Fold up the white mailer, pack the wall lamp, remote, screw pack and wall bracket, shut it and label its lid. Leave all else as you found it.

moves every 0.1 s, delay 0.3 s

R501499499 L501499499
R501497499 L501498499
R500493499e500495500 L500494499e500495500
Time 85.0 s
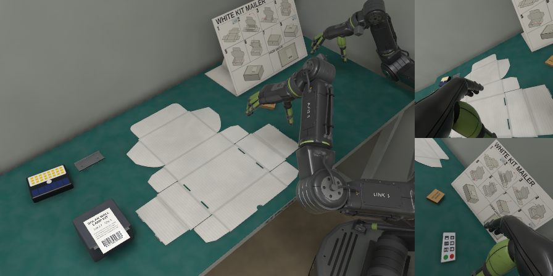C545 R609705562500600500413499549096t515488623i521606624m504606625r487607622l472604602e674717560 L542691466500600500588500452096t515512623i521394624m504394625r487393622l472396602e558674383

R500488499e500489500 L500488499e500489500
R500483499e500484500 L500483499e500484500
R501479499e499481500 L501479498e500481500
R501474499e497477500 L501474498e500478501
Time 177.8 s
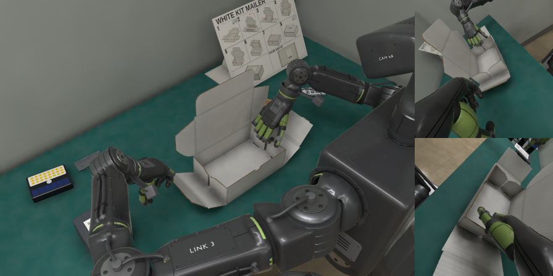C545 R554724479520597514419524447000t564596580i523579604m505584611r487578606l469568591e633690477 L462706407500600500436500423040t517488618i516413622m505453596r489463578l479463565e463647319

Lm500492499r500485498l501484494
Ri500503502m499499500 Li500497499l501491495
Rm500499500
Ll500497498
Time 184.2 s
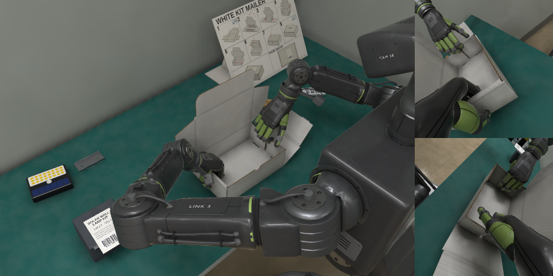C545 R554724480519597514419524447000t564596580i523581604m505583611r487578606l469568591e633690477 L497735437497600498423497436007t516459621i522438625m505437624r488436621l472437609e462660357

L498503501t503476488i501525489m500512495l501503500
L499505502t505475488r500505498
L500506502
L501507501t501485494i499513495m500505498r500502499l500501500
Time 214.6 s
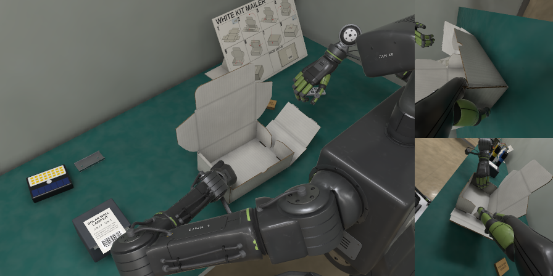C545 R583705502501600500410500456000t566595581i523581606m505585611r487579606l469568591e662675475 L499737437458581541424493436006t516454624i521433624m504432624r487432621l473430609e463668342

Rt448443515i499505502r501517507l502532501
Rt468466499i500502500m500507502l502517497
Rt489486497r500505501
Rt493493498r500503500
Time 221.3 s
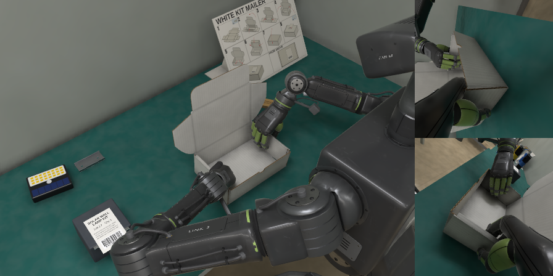C545 R546733478502600503419503441003t516541621i521558623m505560623r487560622l472560609e633695472 L498737436457581540424493435007t515456625i521435624m504432625r487436621l473430609e463668342

R505509497514500511500t502509497i499495499
R504509497513500510500t502508497i500496499m499500500r500498499
R504508497511500509500l500501500
R503508498509499507500t503510497i500494498m500498499
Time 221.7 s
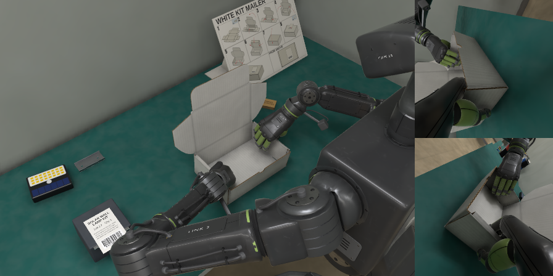C545 R546735477484596524419501442005t515539622i521558624m504560624r488560622l473560609e643697468 L498737436458581540424493435007t515456625i521435624m504432625r487436621l473430609e463668341

R503508498508499506500t504509498m500498500r500499500
R503508498508500506500i500495499
R503509498509500506500
R504511498508500505500i500496499
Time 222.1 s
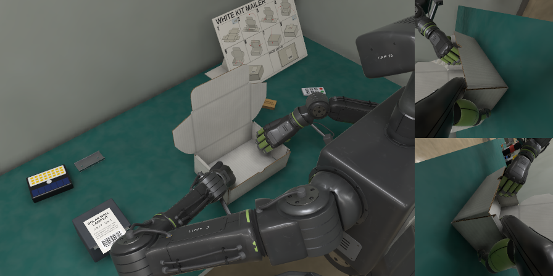C545 R547736477472588538419500441005t514539622i521558624m504560624r487559621l473561609e650698463 L498737436457581540424493435007t515456625i521435624m504432625r487436621l473430609e463668341

R504511499505500503500t502509497r500498499l500501500
hold
hold
R504508500502498503500
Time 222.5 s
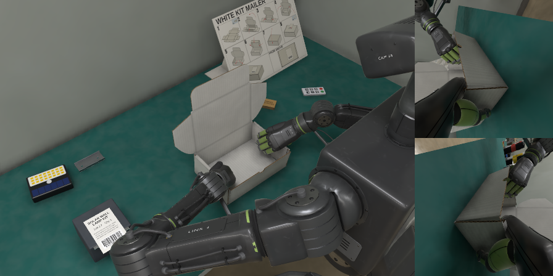C545 R546736477466581547418500442006t515537623i521557624m504559624r487559622l473561609e654699459 L498737436457581540424493435007t516456625i521435624m504432625r487436621l473430609e463668342

R505505500501499504500
R505502501501499505500
R505499501501499506500t502510497i499495498m501498499
R504498501500499507500 Li500501500
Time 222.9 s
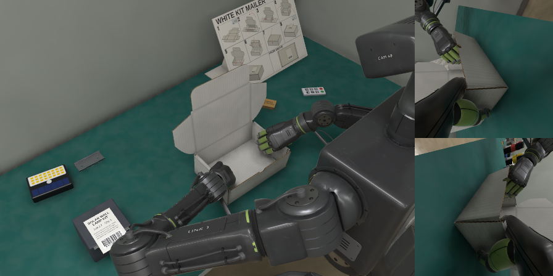C545 R546736477466582546419499442006t514537623i521557624m504559624r487559621l473562609e654699459 L498737436458581540424493435007t515456625i521435624m504432625r487436621l473430609e463668342

R504499502499499507500i500495499
R503501502499499506500i500496499m500499500 Lt502487495
R503504502499499505500t501512496
R503507502
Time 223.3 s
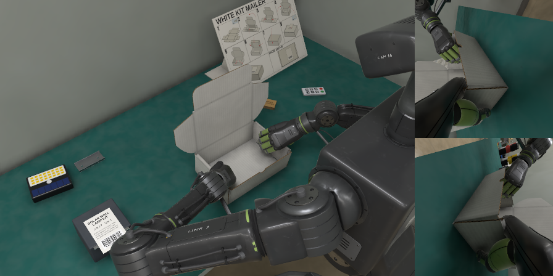C545 R547736476463581545418495443006t515536623i520557624m504558624r487559621l473562609e657698459 L498737437457581541424493435007t515456625i521435624m504432625r487435622l473430609e463668342

R503509502500498503500 Lr500502499
R503510501
R503512501m500498499
R503513502
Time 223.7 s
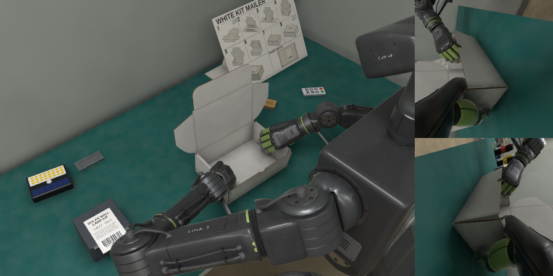C545 R547736476460581543418490444006t515536623i521556624m504558624r487559621l473562609e658697458 L498737437457581541424493435007t516455624i521435625m504432625r487435622l473430609e463668342

R503515502i500496499
hold
hold
Rm500499500
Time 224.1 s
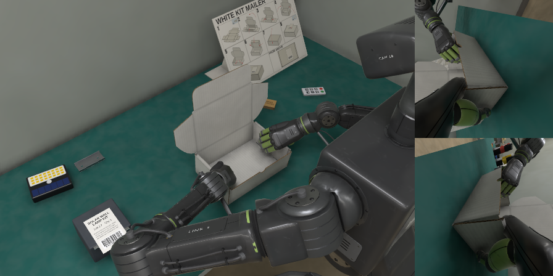C545 R547736476460581543418489444006t515536623i521556624m504558624r487559621l473562609e658697458 L498737437457581540424492435007t516455624i521435625m504432625r487435621l473430609e463668342

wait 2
R503515502 L500504501
L500508501
L500511501
R503515502 L500513500
L499513500t501485494i500502499r501501500
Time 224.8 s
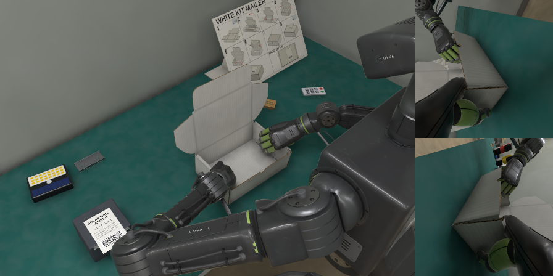C545 R547736476460581542418489444006t514536623i521555624m504558624r487559621l473562609e658697459 L498737437457581540424493435007t516455625i521435625m504432625r487435621l473430609e464669342

Rt502509498i500497499r500499500 Lt501489496
Rt501503499i500499500m500499500 Lt501496499i500501500r500501500
Rt500499500i500501500m500501500r500501500l500501500 Lt501501500i500498500m500499500r499499500l500499500
Rt500497500i500503500m500504500r500503500l500504500 Lt501503500i500496501m500496500r499496500l500496500
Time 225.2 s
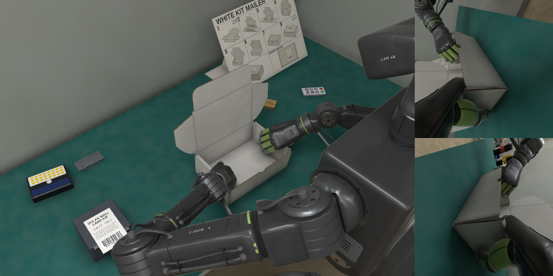C545 R547736476460581542418489444006t514536623i521555624m504558624r487559621l473562609e658697459 L498738437458582540424493435007t514456625i521436624m504432625r487436621l473430609e464669342

Rt500497500i500504500m500505500r500504500l500503500 Lt501502500i500494501m500498500l500498500
Lm500502500r500500499l500502500
Rr500502500 L497511499m500506500r500504500l500506500
Rt501500500i500503500r500502500 Li501493501m500507500
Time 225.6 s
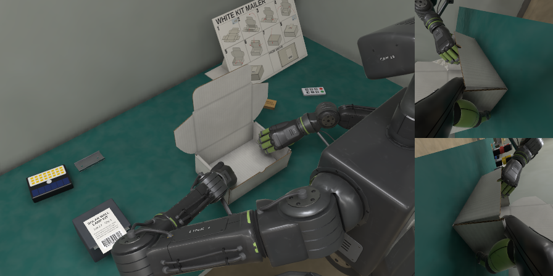C545 R547736476460582542418488444011t514533624i521557624m504560624r487561622l473564609e658697459 L499738437459582540424494435012t514460625i521436624m504430625r487434621l473428609e464669343

Rt501499500i500504500m500501500l500501500 Li501492502
Ri500504501m500501501 Lt501500499i501491502
Rt501498501 Li501491502
Lt501499499i501490502
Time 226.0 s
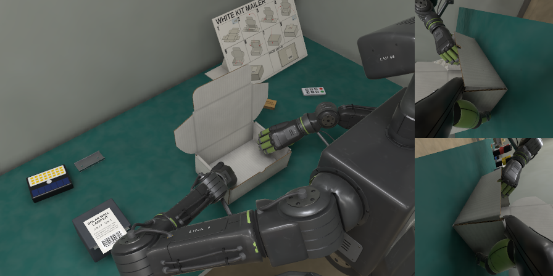C545 R547736476460582541418488444015t514532624i521560625m504563624r487564622l473565609e658697459 L499738437459582541424494436010t514461625i521435623m504436625r487436621l473433609e464669343

Li501489502
Lt500499500i501489502
Li501488502
hold
Li501488502
Lm500501499
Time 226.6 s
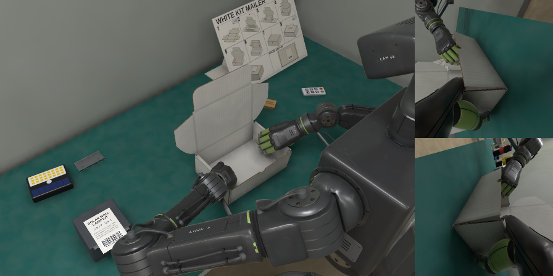C545 R547736476460582541418488444019t515529625i521564626m504564625r487565622l473566609e658697459 L499738437459581541424494436011t515461625i521433624m504437625r487437621l473433609e464669342

Lt500499500i502488502
hold
Li502488502
hold
Li502487502
Lm500502500
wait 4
Li502487502
Li502486503
hold
Lm501502499
hold
hold
hold
Li502485502
hold
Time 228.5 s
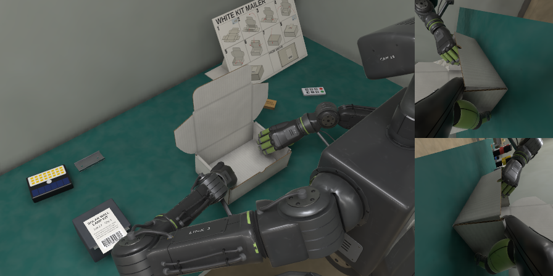C545 R547736476460582541418488444019t515529625i521564626m504564625r487565622l473566609e658697459 L499738437459581542424494436011t515461625i521432625m503437625r487437621l473433609e464669342

Lm499502499
hold
Li502484501
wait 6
Lt499500500
Lt499500500i503487502
hold
Lt501500500m501501499
Lt501500500
hold
R504513503t500497500i500503500m500504500r500503500l500504500 Lt500503500i502485502m500499500r500497500l500498500
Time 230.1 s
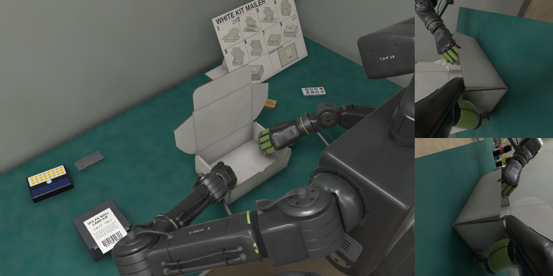C545 R547736476460582541418488444019t515529625i521564626m504564625r487565622l473566609e658697459 L499738437459581542424494435012t515461625i521430625m504437624r487437621l473433609e464669342

R504509503 L498508499t500512500i502482502m500497500r500496500l500497500
R504505503i500503500e506499496 L498504499i502481502m500496501r501496500
R503502503 L498501499i502481501
R503498503t500497500i500503500m500503500r500503500l500503500 L499498500500501501500t500507499i502482499m500496501r501497500l500497500
R502494503498498499500 L499494501496500497500
R500491502493498494500 L499491502493500493500i500501499
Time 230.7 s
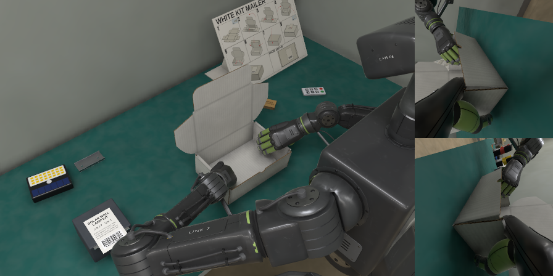C545 R547736476460582542418489443025t515527625i521567626m504567625r487568622l473570609e658697458 L498737437458581541424494435025t515470625i521424626m504434624r487433621l473431609e464669342

R498491502490498491500 L500492503490500490500t500501500i498515500
R497493502489498488500 L500494502488500488500i498520500
R497493501488498487500 L498494502488499488500i499517500
R497493500488499487500 L498494503488499487500
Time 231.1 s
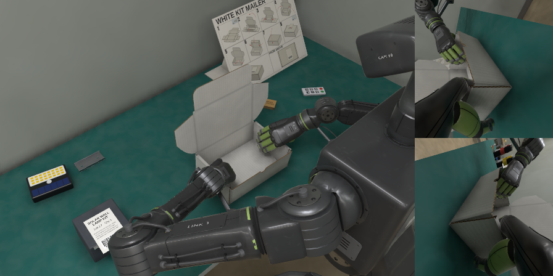C545 R547734477463585538419490443030t515524625i521569626m504570625r487570622l472572609e656696461 L498735437462585537424494436042t515476624i523408625m504431625r488430621l473428609e462664344

R497494501488499487500 L499495503488499487500
R497495501488499487500 L500495504488499488500
R497494501488499487500 L500495503488499488500
R498495501488499488500 L500495503489499488500
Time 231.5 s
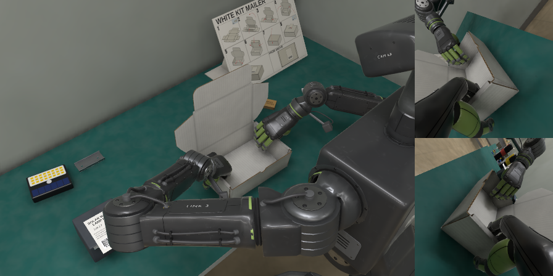C545 R547732477480596521418495442031t515524625i521570626m504570625r487570622l472573609e647694469 L498733438479596520423496436032t515476624i521429625m504430625r488430621l473428609e460653353

R499496501493499493500 L501497501493499492500
hold
R501499499500500500500
L502499499500500500500
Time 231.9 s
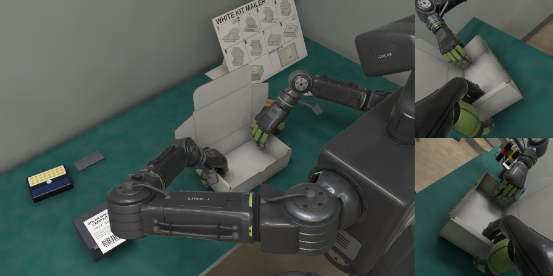C545 R546731477496600504419500441031t515524625i521570626m504570625r487570622l472573609e636693474 L499732439495600505423499436031t515476624i521430625m504430625r488430621l473428609e461653358

hold
hold
L500500499
R500500500
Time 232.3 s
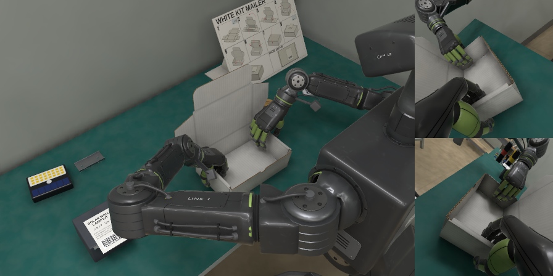C545 R546730477500600500419500441031t515524625i521570626m504570625r487570622l472573609e634693475 L499731439499600500424500435031t515476624i521430625m504430625r488430621l473428609e461654358

hold
hold
hold
R501485500498500503500t500497500i500503500m500502500r500503500l500502500 L500485499502500497500t500503500i500497500m500497500r500497500l500497501
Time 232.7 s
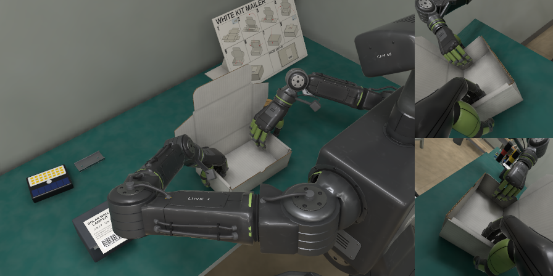C545 R546730477500600500419500441031t515524625i521570626m504570625r487570622l472573609e634693475 L499731439500600500424500435031t515476624i521430625m504430625r488430621l473428609e461654358

R501471500496500505500 L499471498505500495500e497493487
R502465500495500507500 L499466498506500494500l500498500e497493484
R502468500494500508500 L500469498506500493500e498497485
R501481500 L500480499504500495500
